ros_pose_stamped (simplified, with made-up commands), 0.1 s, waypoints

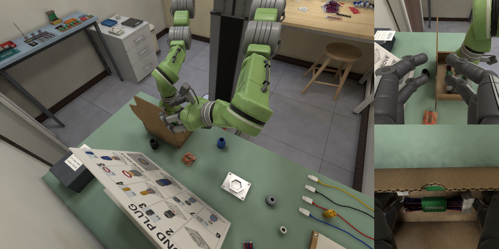R 597 48 20, 7 0 -100, 0 100 0, 113, tips 18 -65 148, 18 64 148, -18 64 148, -18 -64 148. L 679 138 231, 0 -86 -50, -100 1 -1, 26, tips 18 21 147, 18 -21 147, -18 -21 146, -18 21 147. Base. Camera 919 396 626, -46 -39 -80, -55 83 -8
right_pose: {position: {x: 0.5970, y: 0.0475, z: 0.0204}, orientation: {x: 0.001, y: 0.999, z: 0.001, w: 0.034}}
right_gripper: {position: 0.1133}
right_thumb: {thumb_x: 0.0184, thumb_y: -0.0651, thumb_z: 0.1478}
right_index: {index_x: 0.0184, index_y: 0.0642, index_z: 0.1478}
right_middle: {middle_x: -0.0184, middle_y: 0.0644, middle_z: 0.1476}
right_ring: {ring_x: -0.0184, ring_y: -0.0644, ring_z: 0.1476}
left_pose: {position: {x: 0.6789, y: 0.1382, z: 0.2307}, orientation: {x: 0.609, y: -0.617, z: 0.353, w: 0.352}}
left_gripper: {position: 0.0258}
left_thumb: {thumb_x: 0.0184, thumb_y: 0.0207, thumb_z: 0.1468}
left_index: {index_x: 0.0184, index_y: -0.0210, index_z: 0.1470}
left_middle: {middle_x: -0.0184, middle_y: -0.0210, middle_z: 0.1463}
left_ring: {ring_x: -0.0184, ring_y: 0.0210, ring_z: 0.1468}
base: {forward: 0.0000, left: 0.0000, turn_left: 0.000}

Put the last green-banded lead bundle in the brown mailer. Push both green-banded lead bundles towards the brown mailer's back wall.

right_pose: {position: {x: 0.6019, y: 0.0469, z: 0.0205}, orientation: {x: 0.001, y: 0.999, z: 0.001, w: 0.034}}
right_gripper: {position: 0.0984}
right_thumb: {thumb_x: 0.0184, thumb_y: -0.0575, thumb_z: 0.1495}
right_index: {index_x: 0.0184, index_y: 0.0518, index_z: 0.1504}
right_middle: {middle_x: -0.0184, middle_y: 0.0514, middle_z: 0.1502}
right_ring: {ring_x: -0.0184, ring_y: -0.0515, ring_z: 0.1502}
left_pose: {position: {x: 0.6796, y: 0.1374, z: 0.2309}, orientation: {x: 0.611, y: -0.617, z: 0.353, w: 0.349}}
left_gripper: {position: 0.0264}
left_index: {index_x: 0.0184, index_y: -0.0212, index_z: 0.1470}
left_middle: {middle_x: -0.0184, middle_y: -0.0211, middle_z: 0.1463}
left_ring: {ring_x: -0.0184, ring_y: 0.0214, ring_z: 0.1473}
base: {forward: 0.0000, left: -0.0003, turn_left: 0.000}
